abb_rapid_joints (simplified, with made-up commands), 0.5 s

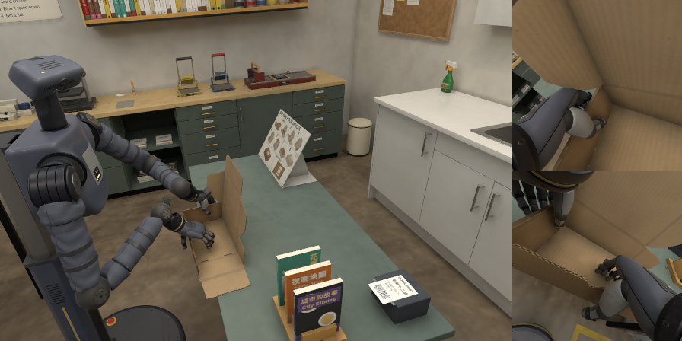R joints -1 14 -39 119 -9 -79 44, 398 -49 818, -2 12 -99, 100 0 -2, 76, tips 15 1 124, 21 91 126, 4 94 123, -12 86 122, -28 88 109. L joints 38 22 -71 105 4 -110 117, 477 104 840, 13 -5 -99, -62 -79 -4, 6, tips 20 -38 123, 20 -66 125, 4 -53 124, -13 -57 122, -27 -59 110. Torso joints 749. Base. Camera 390 -1094 1664, 22 86 -47, 96 -27 -6
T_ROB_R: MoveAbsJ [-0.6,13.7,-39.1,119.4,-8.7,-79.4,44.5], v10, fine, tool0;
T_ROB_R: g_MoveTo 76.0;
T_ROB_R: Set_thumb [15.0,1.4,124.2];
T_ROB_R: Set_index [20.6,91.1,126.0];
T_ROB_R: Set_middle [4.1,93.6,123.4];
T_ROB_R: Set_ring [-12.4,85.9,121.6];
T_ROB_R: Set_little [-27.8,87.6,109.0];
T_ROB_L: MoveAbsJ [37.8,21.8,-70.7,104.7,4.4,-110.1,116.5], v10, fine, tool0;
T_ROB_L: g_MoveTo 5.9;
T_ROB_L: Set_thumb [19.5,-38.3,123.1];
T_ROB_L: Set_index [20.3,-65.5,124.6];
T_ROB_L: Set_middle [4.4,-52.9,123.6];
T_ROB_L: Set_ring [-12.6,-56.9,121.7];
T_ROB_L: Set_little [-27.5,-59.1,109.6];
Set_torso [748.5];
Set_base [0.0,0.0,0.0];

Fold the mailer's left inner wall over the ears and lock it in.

T_ROB_R: MoveAbsJ [-0.2,13.5,-38.6,117.5,-7.1,-79.7,44.2], v20, fine, tool0;
T_ROB_R: g_MoveTo 74.0;
T_ROB_R: Set_thumb [14.7,2.1,124.3];
T_ROB_R: Set_index [20.5,91.3,125.9];
T_ROB_R: Set_middle [4.1,90.3,125.3];
T_ROB_R: Set_ring [-12.5,86.3,121.8];
T_ROB_R: Set_little [-27.8,88.2,109.0];
T_ROB_L: MoveAbsJ [37.1,21.7,-71.0,102.6,4.1,-108.1,116.4], v20, fine, tool0;
T_ROB_L: g_MoveTo 0.0;
T_ROB_L: Set_thumb [17.4,-63.6,110.9];
T_ROB_L: Set_index [20.3,-50.5,119.6];
T_ROB_L: Set_middle [4.4,-46.9,120.6];
T_ROB_L: Set_ring [-12.6,-56.8,121.7];
T_ROB_L: Set_little [-27.6,-59.0,109.6];
Set_torso [747.6];
